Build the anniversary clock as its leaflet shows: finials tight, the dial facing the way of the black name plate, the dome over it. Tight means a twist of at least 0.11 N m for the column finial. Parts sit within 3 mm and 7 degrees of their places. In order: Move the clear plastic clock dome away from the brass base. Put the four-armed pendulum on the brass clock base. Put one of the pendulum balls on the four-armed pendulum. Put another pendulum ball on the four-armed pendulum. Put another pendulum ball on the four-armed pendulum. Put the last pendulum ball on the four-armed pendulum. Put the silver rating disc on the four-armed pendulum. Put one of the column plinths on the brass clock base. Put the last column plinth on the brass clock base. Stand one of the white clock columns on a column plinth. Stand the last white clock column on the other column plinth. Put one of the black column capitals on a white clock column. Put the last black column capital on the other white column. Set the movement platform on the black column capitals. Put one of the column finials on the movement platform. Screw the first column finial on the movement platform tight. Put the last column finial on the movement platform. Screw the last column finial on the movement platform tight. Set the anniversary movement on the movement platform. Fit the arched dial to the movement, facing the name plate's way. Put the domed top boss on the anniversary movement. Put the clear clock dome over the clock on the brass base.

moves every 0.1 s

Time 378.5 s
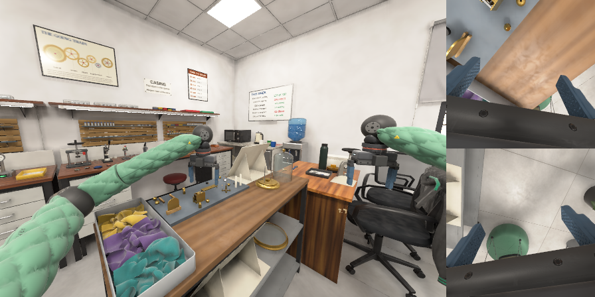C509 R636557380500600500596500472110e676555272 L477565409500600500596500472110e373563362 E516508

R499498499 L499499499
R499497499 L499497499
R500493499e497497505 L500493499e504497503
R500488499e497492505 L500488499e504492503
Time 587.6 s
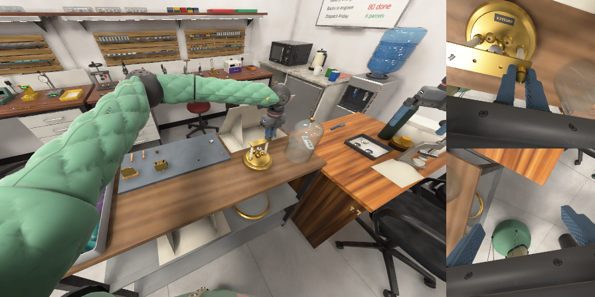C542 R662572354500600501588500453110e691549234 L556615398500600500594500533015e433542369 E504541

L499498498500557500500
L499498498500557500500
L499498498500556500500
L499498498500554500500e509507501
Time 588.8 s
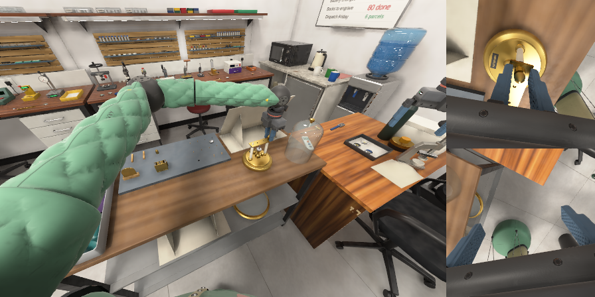C541 R662573354500600501588500453110e691549234 L556615398500600500546500411024e432546370 E504541

L498498499
hold
hold
hold
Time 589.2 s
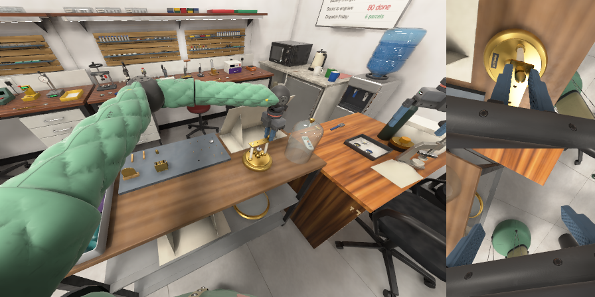C541 R662573354500600501588500453110e691549234 L556615398500600500545500411024e432546370 E504541

L499498499500485500500
L499498499500469500500
L499498499500456500500
L499499499500448500500e509500500
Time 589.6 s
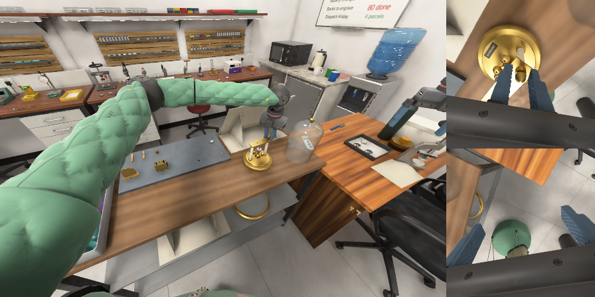C541 R662573354500600501588500453110e691549234 L556615398500600500581500441024e432546370 E504541

L499499499500444500500
L499498499500442500500
L499498499500443500500
L499499499500444500500e509498500
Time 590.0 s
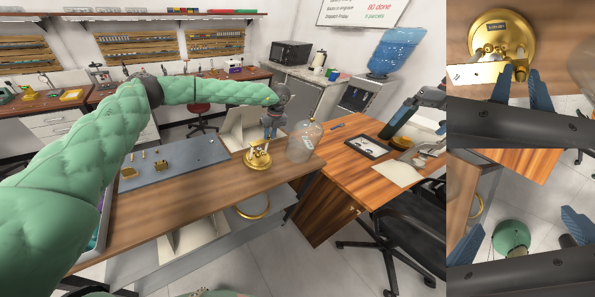C541 R662572354500600501588500453110e691549235 L556615398500600500600500510024e433544369 E504541

L499499498500443499500
L499497499500444499500
L499498499500444500500
L499498499500444500500
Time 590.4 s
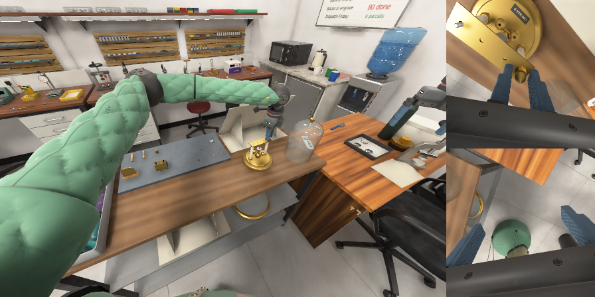C541 R662572354500600501588500453110e691549235 L556615398500600500552500585024e433541369 E504541

L499499498500443500500e510497500
L498499499500444500500
L499498499500443500500
L499498499500443500500
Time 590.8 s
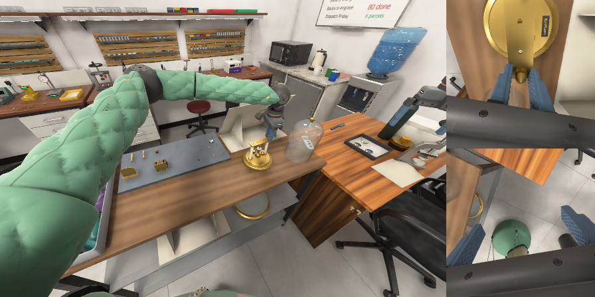C541 R662572354500600501588500453110e691549235 L556614398500600500474500596024e433538369 E504541

L499498499500443500500
L499498499500444500500
L499498499500445500500e511496500
L499499499500444500500
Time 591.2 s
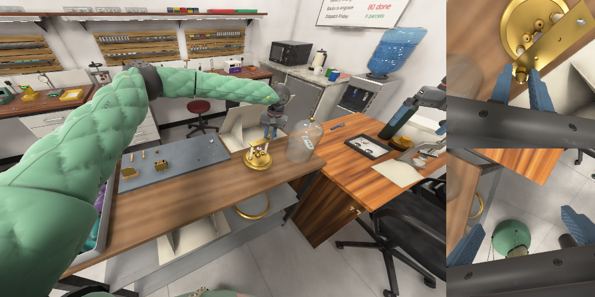C542 R662572354500600501588500453110e691549235 L556615398500600500412500547024e434536369 E504541

L498498499501444500500
L498498498500444500500
L499498499500444500500
L499499499500444500500e512494499
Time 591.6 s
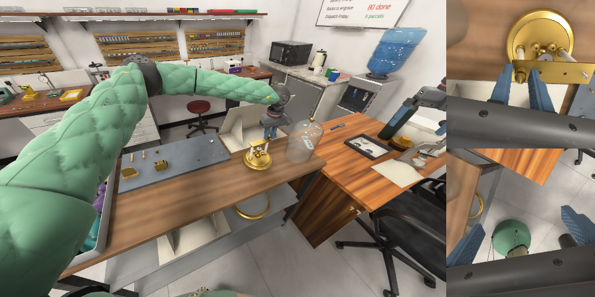C541 R662572354500600501588500453110e691549235 L556615398500600500405500468024e435532368 E504541

L499499499500443500500
L499497499500444500500
L498498499500451500500
L499498499500461500476
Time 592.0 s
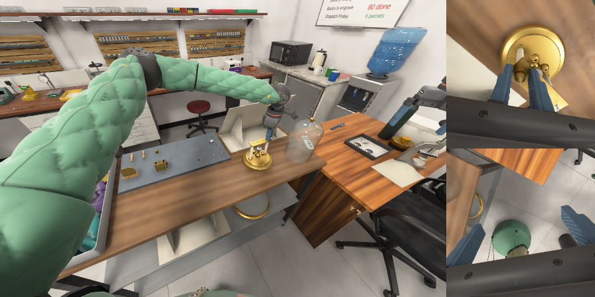C541 R662572354500600501588500453110e691549235 L556615398500600500452500412024e436527367 E504541

L499498499500475500500
L499498499500486500500
L499499499500495500500
hold
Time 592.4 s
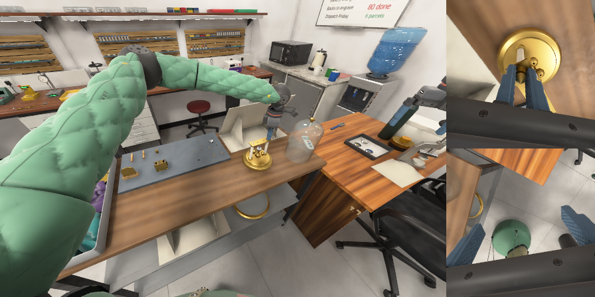C542 R662572354500600501588500453110e691549235 L556614398500600500469500405015e436526367 E504541

hold
hold
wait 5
L499499498500514500500
L499499498500529500500
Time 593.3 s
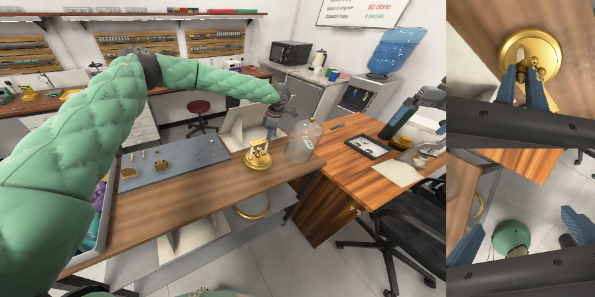C541 R662572354500600501588500453110e691549235 L556614398500600500457500410015e436526367 E504541

L499499498500542500500
L499499498500550500500
L499499499500553500500
L499499499500554500500e505513502
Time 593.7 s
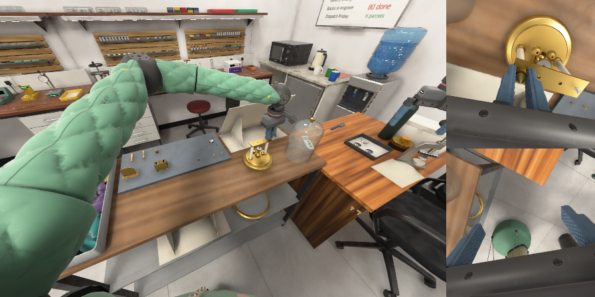C542 R662572354500600501588500453110e691549235 L556614398500600500409500459015e435531368 E504541

L499499499500554500500
L499499499500555500500
L499499499500554500500
L499499499500553500500
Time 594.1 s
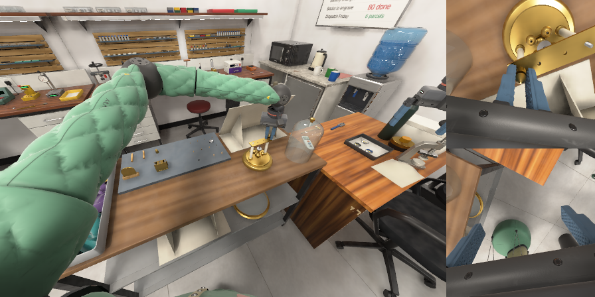C541 R662572354500600501588500453110e691549235 L556615398500600500407500536015e435534368 E504541

L499499499500555500500
L499499499500554500500
L499499499500554500500e506510501
L500499498499553500500
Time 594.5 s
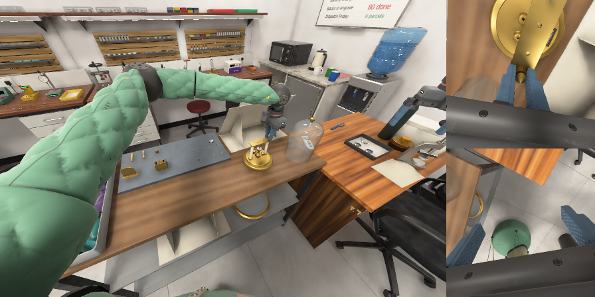C541 R662572354500600501588500453110e691549235 L556614398500600501458499591015e434537369 E504541

L500499498499552500500
L500499498500550500500
L500499498500548499500
L500499498500546499500
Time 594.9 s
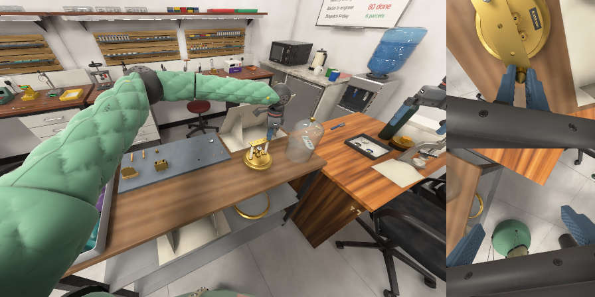C542 R662572354500600501588500453110e691549235 L556614398500600500528500596015e434539369 E504541

L500499498500545500500
L500499498500543500500e508508501
L500499498499543500500
L500499498499541500500
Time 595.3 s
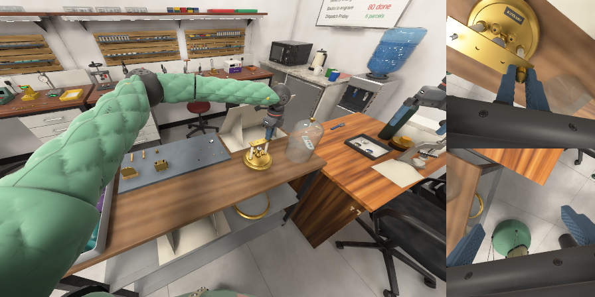C542 R662572354500600501588500453110e691549234 L556615398499600500578500562015e433541369 E504541

L499499498500539499500
L499499498500539499500
L499499499500538500500
L499499499500535500500
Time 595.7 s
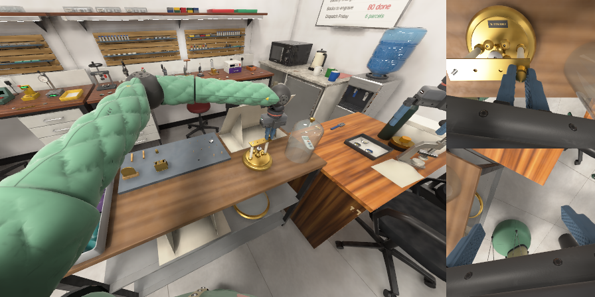C541 R662572354500600501588500453110e691549235 L556615398500600500599500512014e433543370 E504541

L499499499500534500500
L499499499500533500500e507503500
L499499499500532500500
L499499499500531500500
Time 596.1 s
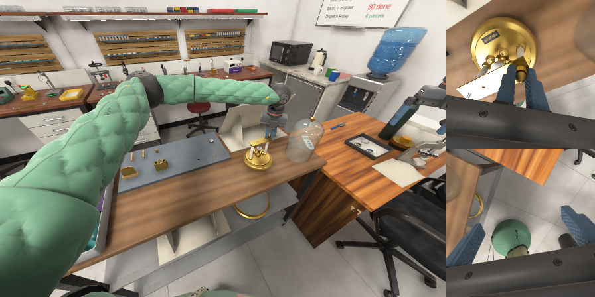C541 R662571354500600501588500453110e691549235 L556614398500600500594500466015e433543370 E504541

L499499499500529500500
L500498499500527500500
L500498499500526500500
L500498499500525499500
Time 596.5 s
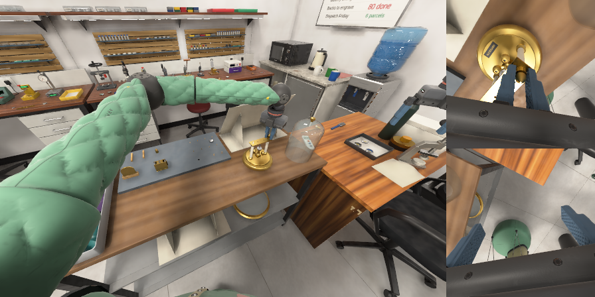C542 R662571354500600501588500453110e691549235 L556614398499600500574500432015e433544369 E504541

L499498498500523499500
L499498498500520500500
L499498498500513500500
hold
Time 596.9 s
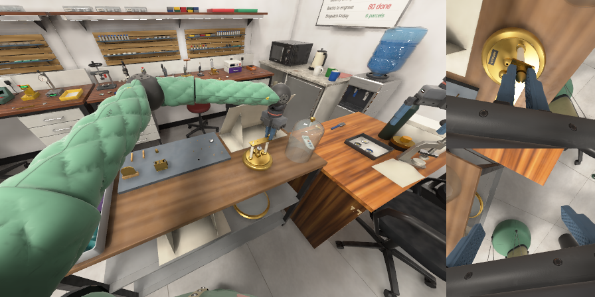C542 R662571354500600501588500453110e691549235 L556614398500600500556500417014e433545369 E504541

hold
L500498499500500500515
L500498499500500500511
hold
hold
